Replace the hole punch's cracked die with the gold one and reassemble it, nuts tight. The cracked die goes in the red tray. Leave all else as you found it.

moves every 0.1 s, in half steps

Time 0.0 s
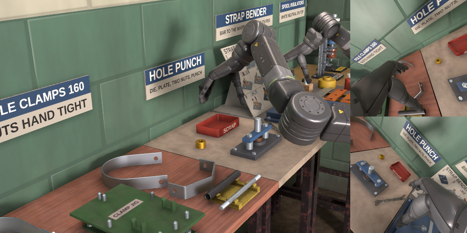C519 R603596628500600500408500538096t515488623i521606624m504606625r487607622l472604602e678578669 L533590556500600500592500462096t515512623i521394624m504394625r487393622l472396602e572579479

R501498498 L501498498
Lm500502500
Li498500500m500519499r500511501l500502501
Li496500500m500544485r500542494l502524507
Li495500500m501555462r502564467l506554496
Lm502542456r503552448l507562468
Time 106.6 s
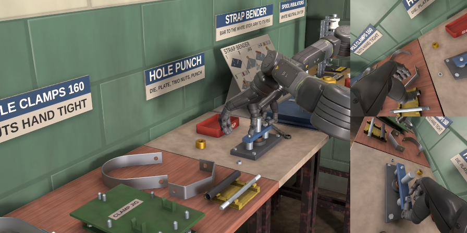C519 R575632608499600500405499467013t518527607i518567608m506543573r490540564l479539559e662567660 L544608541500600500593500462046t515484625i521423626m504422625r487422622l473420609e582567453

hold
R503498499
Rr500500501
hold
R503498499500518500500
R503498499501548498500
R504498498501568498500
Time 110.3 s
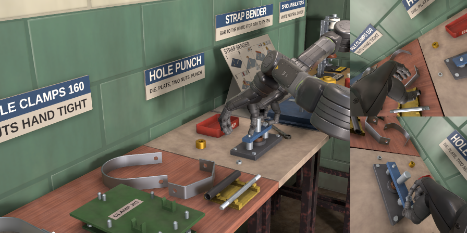C519 R576632608501600500400501506007t517530605i519562608m506543568r490540561l478539555e658562656 L544608541500600500593500462046t515484625i521423626m504422625r487422622l473420609e582567453

R503496499499604502500i499504500m500500504r500500503
R504496498500614500500m500500504r500501503l500500503
R504498498501618498500m500501503r500500502
R504500498501622498500m500501502r500500502l500500502e418486413
R504498498501620498500r500500502
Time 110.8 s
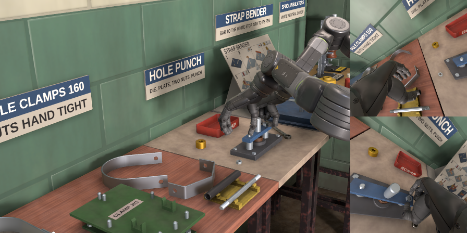C519 R576632608500600499448501585013t517527606i518566607m506544573r490540564l478539558e641557640 L544608541500600500593500462046t515484625i521423626m504422625r487422622l473420609e582567453

R505498496501622498500m500500501
R505498496501612498500t500503500i500497500
R504498498500586500500t500505500i500495500
R503498499500556500500
R503500499500526500500i500495500
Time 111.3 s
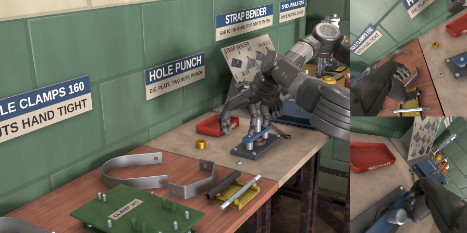C519 R576632608500600500528500596007t517531606i518563608m506544574r490540566l479539559e629561627 L544609540500600500593500462046t515484625i521423626m504422625r487422622l473420609e582567453

R503500499500498500500i500496500
R503498502500450500500t500501500i500501500e520482518
R502498504500406500500t500499500i500499499
R502498504500382500500t500502499i501495498m500500499r500500499
R501498503500380500500t501507497i502490496m500500497r500500497l500500497
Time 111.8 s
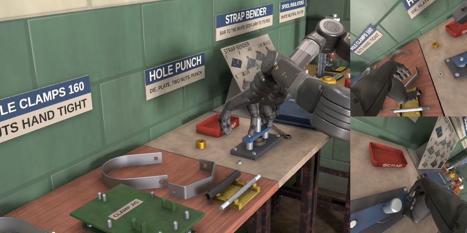C519 R576632608500600500480500598006t518532606i518562608m506544574r490540566l479539559e636557634 L544608540500600500593500462046t515484625i521423626m504422625r487422622l473420609e582567453

R501496503500380500500t501510495i502488494l501500497e571496577
R500496500500380500500t501509496i502490495m500500497r500500497
R500496500500380500500t501510496i502489495m500500497r500500497l501501498
R500496500499384502500m500500497l501501498e576530571
R500496500499396502500m500500497r500500497l500500498
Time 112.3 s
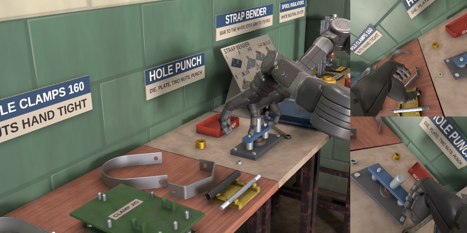C519 R576632608501600501409500542003t517533606i518559608m507544569r490540561l479540555e654560653 L544608541500600500593500462046t515484625i521423626m504422625r487422622l473420609e582567453

R500498500499408502500m500500497r500500497l500500498e546518535
R499498497500422500500t501506497i502493497m500500499r500500499
R499496497500438500500t500501499i500498499m500500501r500500501l500500501
R501496498500464500500t500499500i500501500m500500502
R503498499500512500500t500498500i499501500e498510503
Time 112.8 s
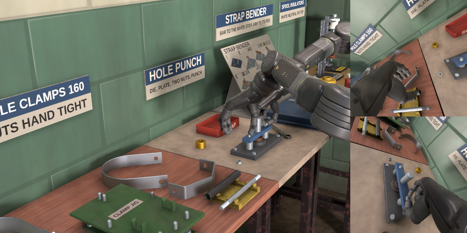C519 R575632608500600500403500474004t517533606i518560608m507544567r490540560l479540554e661565659 L544608541500600500593500462046t515484625i521423626m504422625r487422622l473420609e582567453

R503498499500554500500t500498500i500501500e485512497
R503498499500578500500t500497500i500502499e470526495
R503498499500596500500t500496500i500505499m500500502r500500502l501500501
R504500501500610500500t500497500m500500504r500500503l500500502
R504498498502620501500m500500504r500501503l500500503
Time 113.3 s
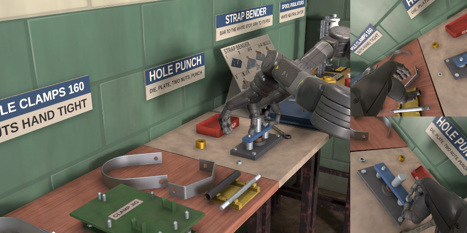C519 R576632608501600499408501539012t517528606i518566608m507544570r491540562l479540556e653567655 L544608541500600500593500462046t515484625i521423626m504422625r487422622l473420609e582567453

R504498498502620501500m500500503r500500502
R505498496503622499500m500500502r500500502l500500502e415478411
R504498498501620498500
R504496498501622498500r500500502l500500501e431484408
R504498498501614498500t500503500i500497500l501499501e444492418
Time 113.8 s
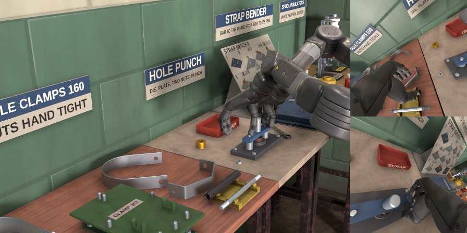C519 R576632608500600499487501599013t518527606i518567608m507544574r491540565l478540559e634563636 L544608541500600500593500462046t515484625i521423626m504422625r487422622l473420609e582567453

R504496498501588498500t500505500i500495500
R504498498500556500500
R504500501500526500500i500495500
Ri500500501
R502498501t500501500i500501500
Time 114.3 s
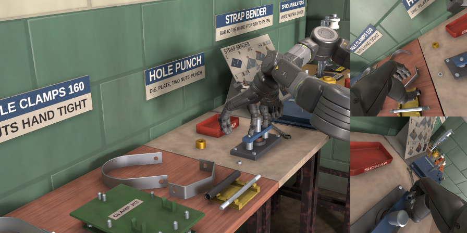C519 R577632607500600500532500595006t518532606i518562608m507544574r491540566l479539559e628563628 L544608541500600500593500462046t515484625i521423626m504422625r487422622l473420609e582567453

Rt500500499i500497499
Rt500504497i501492496m500500498r499500497l500501498
Rt501508495i502489494m500500497l500500497
R502498501499488502500m500500497
R502496501499448502500t501509496i502489495m500500497r500500497l501500497
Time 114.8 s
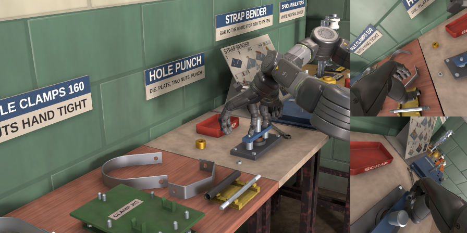C519 R576633608500600500530500596003t518534605i518560607m507544571r490540563l479539557e629563628 L544608541500600500592500462046t515484625i521423626m504422625r487422622l473420609e582567453

R501496503500408500500i502490496m500500497
R501496503500386500500t501508497m500500497r500500497l501501498
R501496503500380500500m500500497r500500497l500500498e565482569
R499496502499380502500
R499498502500380500500m500500497r500501497l500500498
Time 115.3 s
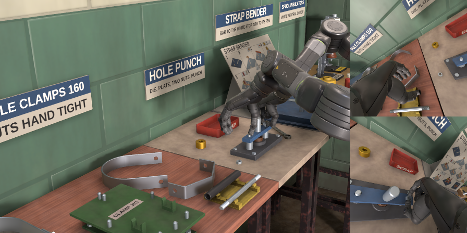C519 R576632608500600500442500581003t517534606i519560608m507544567r490540559l479539554e642559643 L544608541500600500592500462046t515484625i521423626m504422625r487422622l473420609e582567453

R497498501500380500500
R498498499500384500500e577528569
R498498499499396502500t502509496m500501498r500501499l500501499
R499498497499408502500e548514533
R499498497500420500500t501506497i501493497
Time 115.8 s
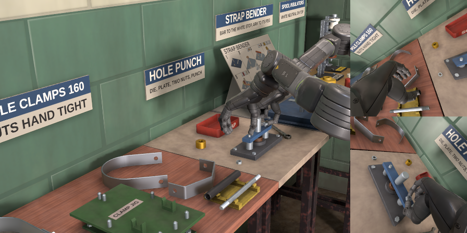C519 R576632608500600500400500501003t517534606i519559608m507544563r490541557l478540552e659565658 L544608541500600500593500462046t515484625i521423626m504422625r487422622l473420609e582567453

R499496497500436500500t500501499i500498499m500499501l500499500
R501498498500466500500t500499500i500501500r500499500l500499501
R501496498500514500500t500498500i500501500e496510502
R504498498500556500500t500497500i500502499e484506495
R504498498502580501500t500497501
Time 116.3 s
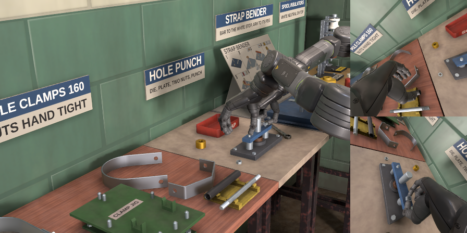C519 R576632608501600500401501489006t517531606i518562608m507544564r490541557l478540552e660568660 L544608541500600500593500462046t515484625i521423626m504422625r487422622l473420609e582567453

R503498499502596501500t500495500i499505499m500500503r500500502l501500502
R503494499502610501500t500497500m500500506
R504498498500618500500i499503501m500500506r500501505l501499505
R504498498500618500500m499500506r500500504
R504498498501620498500m499500504r500500502
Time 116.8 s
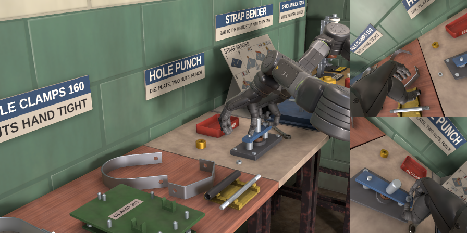C519 R576632608500600499425501566013t517527606i517566608m507543570r490541561l479539556e645563648 L544608541500600500593500462046t515484625i521423626m504422625r487422622l473420609e582567453

R506498499503620499500m500500503r500500502l500500503e423494417
R506498499502620497500r500500502l500500502e430496414
R504498498501614498500t501503500i501496499r500500503e442496420
R502498497501586498500t501505500i501494499
R503498499500556500500i501495500m500500501
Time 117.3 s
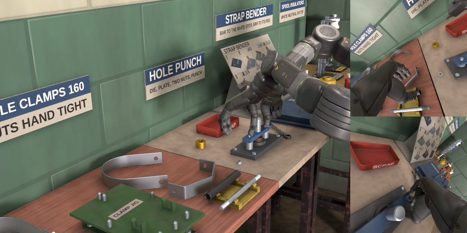C519 R576632607500600500521500598009t517530606i518563608m507543574r490541565l479538559e630562629 L544609540500600500593500462046t515484625i521423626m504422625r487422622l473420609e582567453

R504498501500526500500i500495500
R504498501500498500500i500501500
R503498502500448500500t500497500i500499499
R502498504500406500500t500502498i501495497m500500498r500500499l500501499e539476542
R502498504500384500500t500506497i501491496m500500497r500500497l501500497
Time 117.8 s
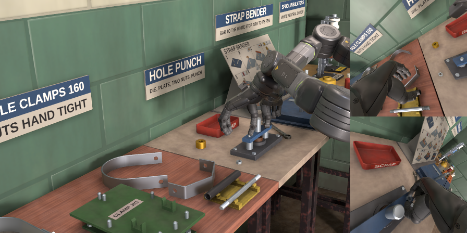C519 R576632608500600500500500600006t518531606i518561607m507543574r490541565l479539559e632561632 L544608540500600500593500462046t515484625i521423626m504422625r487422622l473420609e582567453

R501496503500380500500t501509496i502490495m500500497l501500497
R501498503500378500500m500500497r500500497l501501497e573498578
R499498502499380502500t501509497i502490496m500500497r499500497l501501497
R500498500499382502500m500500497
R500498500499382502500m500500497r500500497l500500498e578528570
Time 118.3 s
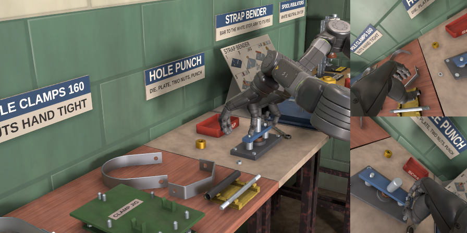C519 R576632608501600500414501550003t517533605i519559607m507543569r490541561l479540555e650561651 L544608541500600500593500462046t515484625i521423626m504422625r487422622l473420609e582567453

R500498500500396500500i501489495m500500497l500500498
R500496500500410500500m500500497r500501497l500500498e544514531
R500496500500422500500t501506497i502493496m500500499r500500499
R500496500499436502500t500501499i501498499m500500501r500500501l500500501
R501498498499464502500t500499500i501501500m500500502
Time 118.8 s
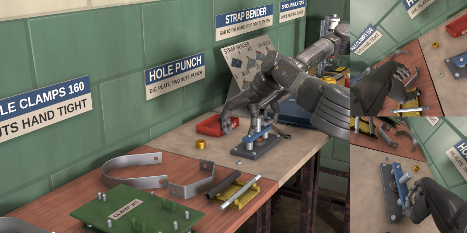C519 R575632608500600500403500477003t518533606i519560608m507543566r490541558l479540553e661566660 L544608541500600500593500462046t515484625i521423626m504422625r487422622l473420609e582567453

R503498499499514502500t500498500i500501500e497506501
R503498499500556500500t500497500i500501499e483506494
R504498498500580500500t500497500i500502499
R503498499500596500500t499495500i499506499m500500502r500500502l500500502
R503498499502610501500t500497500m500500504r500500503l500500503
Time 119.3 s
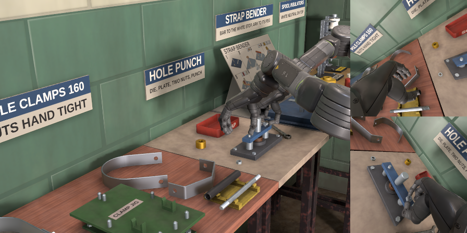C519 R576632608500600499402501520009t518529606i519563607m507543568r490541560l479540554e656566657 L544608541500600500593500462046t515484625i521423626m504422625r487422622l473420609e582567453

R503498499502618501500i499503500m500500505r500500504l500500503
R504498498503620499500m500500504l500500503e415476421
R504498498501622498500
R505496496501622498500m500500502r500500502l500500502
R505496496501620498500e434498419
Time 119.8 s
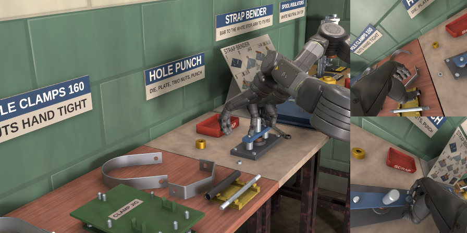C519 R576632608500600500468500595013t518527606i518566607m507543574r490541564l478540558e637562639 L544608541500600500593500462046t515484625i521423626m504422625r487422622l473420609e582567453

R505498496501612498500t500503500i500497500r500500502l501499501e446494422
R504498498500588500500t500505500i500496500
R503498499500556500500i500496500
R503500502500526500500i501495500
R503500502500496500500t500502500i501495500
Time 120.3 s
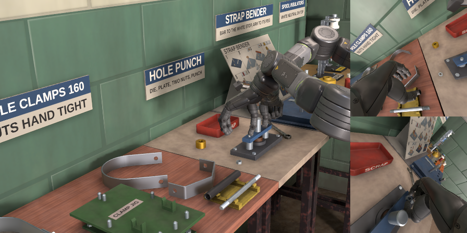C519 R576632607500600500532500595006t518532606i518562608m507543574r491540566l479539559e629563628 L544608541500600500593500462046t515484625i521423626m504422625r487422622l473420609e582567453

R503498502500448500500i500501500
R501496503500406500500t500500499i500498499m500500499e539474539
R502496504500384500500t501504497i501494497m500500497r499500497l500501498
R502496504500382500500t501508496i502490495l500500497
R501496503500382500500m500500497l501500497
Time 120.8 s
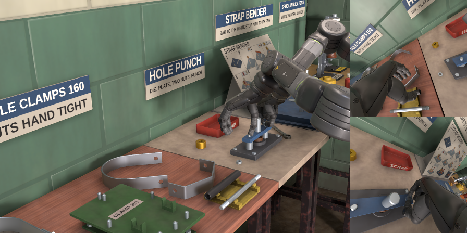C519 R576632608500600500460500592004t518533605i519560607m507543572r490540564l479539558e639559639 L544608541500600500592500462046t515484625i521423626m504422625r487422622l473420609e582567453

R499496502500380500500t501510496i502489495m500500497r500500497l501500497e580510583
R500494500499380502500m500500497
R500494500499384502500m500500497r500500497l500500498
R500496500500396500500m500500497r500501497l500500498e563522550
R500498500500406500500
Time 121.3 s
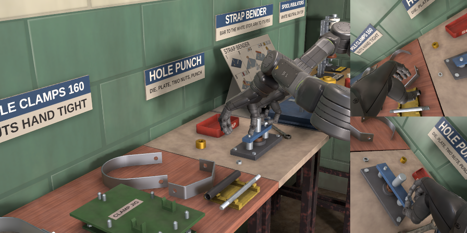C519 R576631608500600500401500515003t518534605i519560608m507543568r490540560l479539554e657564656 L544608541500600500593500462046t515484625i521423626m504422625r487422622l473420609e582567453

R499496497499426502500i501489494m500500497r500501497l500501498e531514522
R500496500499458502500
hold
Rm500501498r500501499l500501499
hold
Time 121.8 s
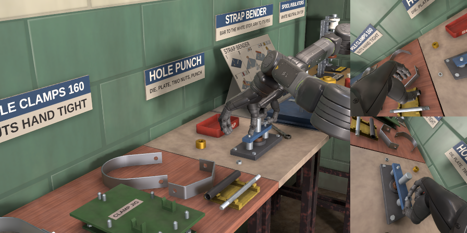C519 R575631608500600500402500481003t518534605i519560608m507543564r490541557l478540552e661565659 L544608541500600500593500462046t515484625i521423626m504422625r487422622l473420609e582567453

hold
R503488499t501507497i502490495m500501499r500501499l500501499
R503476499
R506468509500504500500t500506498i501491495
R511472524500512500500
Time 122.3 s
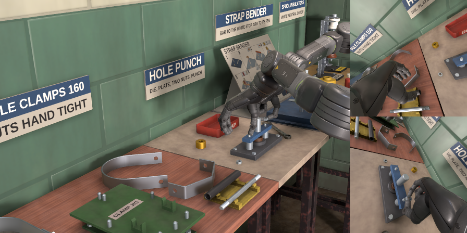C519 R576628609500600500402500482004t518534605i519560608m507545563r490543556l478542551e663564659 L544608541500600500593500462046t515484625i521423626m504422625r487422622l473420609e582567453

R519482541500522500500
R524492554500528500500
R531498566500534500500
R532500571500536500500e547502516
R530512567500534500500 L506498509500502500500
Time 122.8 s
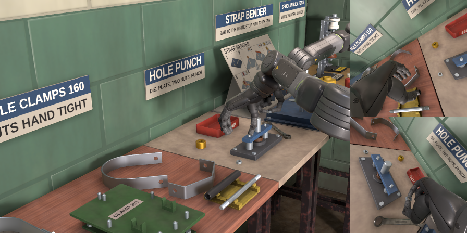C519 R582626625500600500400500509004t518533606i518560608m507545563r490543556l478542551e673565663 L544608541500600500592500462046t515484625i521423626m504422625r487422622l473420609e582567453

R526526555501528498500 L510498521500504500500
R518546535501518498500 L518500538500506500500
R509560520500510500500 L523502553500508500500
R505568508500504500500 L530504567500510500500e485486557
R502562501 L535504578500510500500e485484564
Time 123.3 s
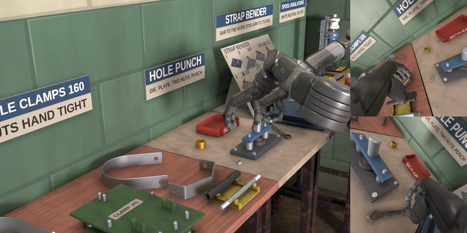C519 R585638632500600500402500521004t518533606i518559608m507545563r490543556l478542551e676570666 L548609551500600500590500457046t515484625i521422626m504422625r487422622l473420609e579565462

R501550498 L539504587502512501500e486482572
R501536498 L540506593502514501500
R501524498 L542506594500514500500
R501518498 L543506595500514500500
R501508498 L543504592500514500500
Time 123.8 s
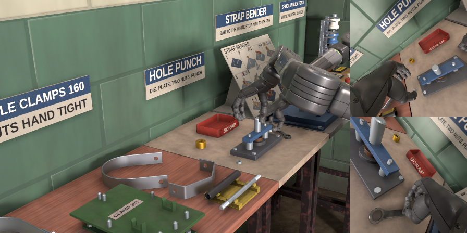C519 R585648632500600500402500521004t518533606i518559608m507545563r490543556l478542551e673574666 L559611577500600499584500446046t515484625i521422626m504422625r487422622l473420609e576563482

L539506587502512501500e502498582
L534510577503510499500e505498570
L528512563502508501500
L522512547
L517512533
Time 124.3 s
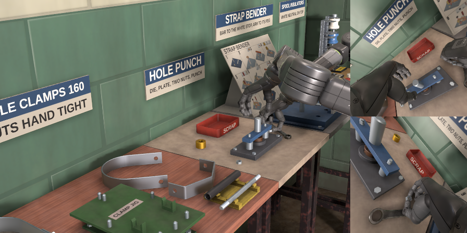C519 R585648632500600500402500521004t518533606i518560608m507545563r490543556l478542551e673574666 L566614595500600500580500440046t515484625i521422626m504422625r487422622l473420609e577563499

L509508515
L504504505
hold
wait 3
L501496496
hold
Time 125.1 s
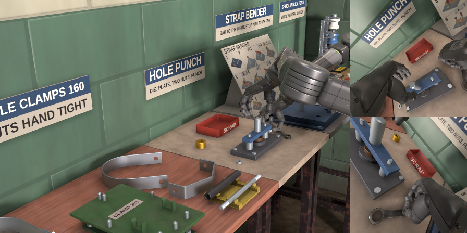C519 R585648632500600500402500521004t518533606i518560608m507545563r490543556l478542551e673574666 L567615596499600500580500440046t515484625i521422626m504422625r487422622l473420609e577563502

L501496496
L501498496
hold
Rt501505498
Rt501505499i502493496
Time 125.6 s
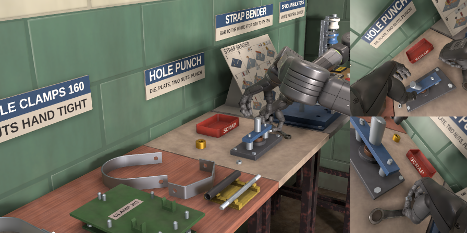C519 R585648632500600500402500521004t518533606i518559608m507545563r490543556l478542551e673574666 L567615596499600500580501440046t515484625i521422626m504422625r487422622l473420609e577563501

Rt500502499i500497498 L501508498
Rt500499500i500501500 L501522498
R502496497 L502538497
R502494497t500497501i500501500 L502546497
R501486498t500497501i500502500 L501546496
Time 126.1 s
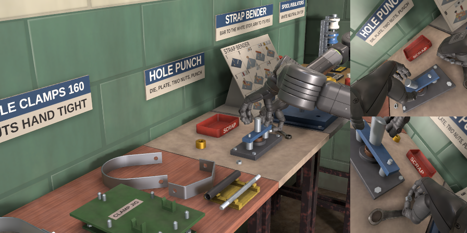C519 R585647632501600500402501521007t518531606i518562608m507545563r490543556l478542551e673574666 L567624596499600500580500440046t515484625i521422626m504422625r487422622l473420609e576567502

R501474498t499495500i499505500m500500501 L499538497e495518504
R501458498t499494501i499506500m500499505r500498503l500499501 L501530498e498508503
R502442497t499497500m500498507r500498506l501498505e512474496 L502522497e498508503
R505434503t500499500m500498508r500499505l501498504e518472495 L502520497e497514501
R505424510m500500506r500500503l501499506 L499514497t500498500i500502500m500502500r500502500l500501500e497510501
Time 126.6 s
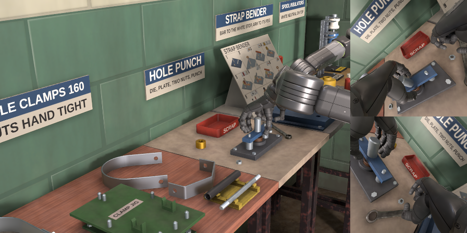C519 R586635632500600500402500521014t517526607i517568608m507543571r490541561l479540555e676569666 L567631596499600500580501440046t515484625i521423626m504422625r487422622l473420609e575570502

R510432521m500501504r500500502 L501512498t500493500i500508500m500507500r500508500l500507500
R513438528r500500502l500499504 Lt500488500i500513500m500512500r500512500l500511500
R513454528m499500502r500500502l500500502 Lt499489500i500511500m500512500r500512500l500511500
R510468518r500500502 Lt500491498i500505499m500502499r500506500
R505482508m500500501r500500502 Lt502478493i500512496m500504498r500504499l500504500
